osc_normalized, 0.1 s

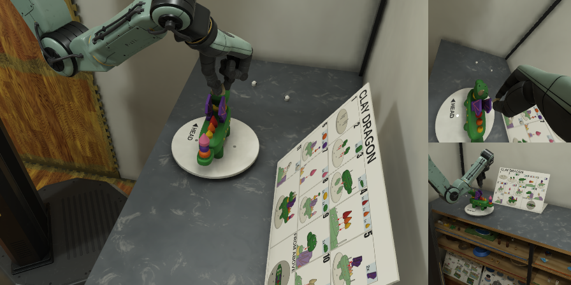R 506 -330 208, 0 -1 -100, 94 33 -1, 0, tips 20 44 149, 21 70 150, 8 54 76, -13 52 68. Base. Camera 251 -992 715, 24 68 -69, 94 -34 -1

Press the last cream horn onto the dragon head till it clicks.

[0.027, 0.057, -0.039, 0.000, 0.001, 0.009, 1.00, 0.000, 0.000, 0.000, 0.000, 0.000, 0.000, 0.000, 0.000, 0.000, 0.000, 0.000, 0.000, 0.000, 0.000, 0.000]
